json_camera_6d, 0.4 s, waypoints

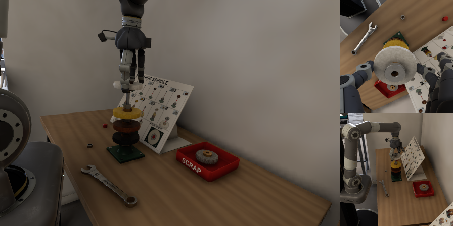R -140 -103 671, -11 95 28, -2 -28 96, 90, tips 0 -60 176, 30 99 175, 0 52 178, -30 103 173. Camera 374, 11 -95 -28
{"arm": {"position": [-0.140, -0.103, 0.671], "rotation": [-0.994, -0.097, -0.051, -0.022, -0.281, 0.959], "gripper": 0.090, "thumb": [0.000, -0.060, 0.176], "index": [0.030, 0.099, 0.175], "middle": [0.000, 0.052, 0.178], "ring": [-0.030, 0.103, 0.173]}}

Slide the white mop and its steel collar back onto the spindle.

{"arm": {"position": [-0.143, -0.082, 0.677], "rotation": [-0.994, -0.095, -0.050, -0.021, -0.287, 0.958], "gripper": 0.075, "thumb": [0.000, -0.047, 0.176], "index": [0.030, 0.098, 0.175], "middle": [0.000, 0.033, 0.176], "ring": [-0.030, 0.108, 0.171]}}
